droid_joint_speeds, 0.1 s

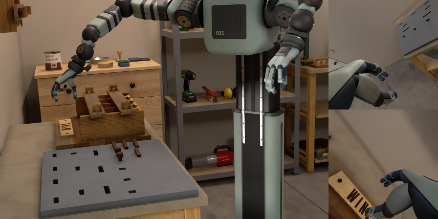R joints 143 78 9 91 35 17 -46, 449 -574 157, -1 0 -100, 79 -61 -1, 61, tips 13 2 105, 20 76 105, 5 76 105, -9 34 55. L joints 152 22 -25 119 -19 2 -40, 472 346 270, 0 0 -100, -98 19 0, 35, tips 13 -16 104, 20 -63 105, 5 -63 105, -8 -34 55. Torso joints 832. Base. Camera 1725 906 540, -77 -59 -23, -60 80 -5

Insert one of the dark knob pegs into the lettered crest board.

[-0.31, -0.43, 0.28, 0.41, 0.01, 0.07, 0.40, 0.47, 0.001, 0.038, 0.000, 0.000, -0.040, 0.000, 0.000, -0.039, 0.000, 0.000, 0.000, 0.000, 0.00, 0.00, 0.00, 0.01, 0.00, 0.00, 0.00, 0.57, 0.000, 0.000, 0.000, 0.000, 0.000, 0.000, 0.000, 0.000, 0.000, 0.000, 0.000, 0.000, 0.000, 0.000, 0.000, 0.00]
